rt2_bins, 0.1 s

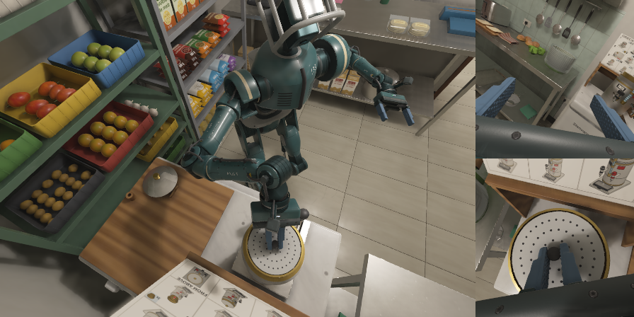R 558 -398 278, 50 -24 -83, -42 -91 2, 17. L 404 286 207, 86 -51 -7, -48 -84 25, 110. Base. Camera 622 -504 863, -49 21 -84, 48 88 -6

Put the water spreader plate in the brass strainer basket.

0 127 128 125 128 128 128 255 128 128 128 128 128 128 0 128 128 128
